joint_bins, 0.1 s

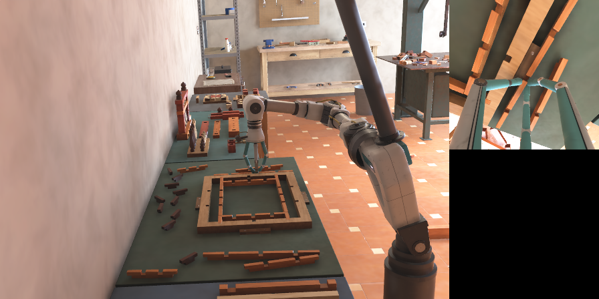R joints 92 91 -62 100 -88 102 -80, 478 -502 16, 0 -1 -100, -2 -100 1, 7, tips 0 -11 194, 5 8 197, -3 9 197. Torso joints 125. Base. Camera 549 1380 710, 3 -96 -29, -100 -1 -6

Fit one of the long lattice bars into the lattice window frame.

130 127 131 127 128 133 128 41 128 128 128 128 128 128 128 128 128 128 128 128 128
